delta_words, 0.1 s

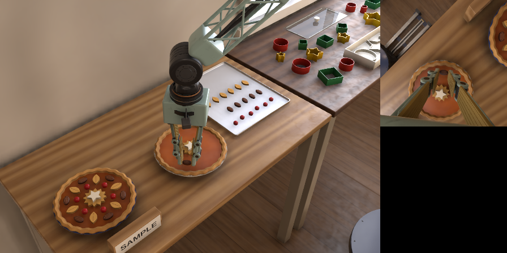R -15 922 881, 0 100 0, -99 0 14, 29. Camera 998, 0 67 74, 100 1 0

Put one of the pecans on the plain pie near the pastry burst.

R down 12 close 1
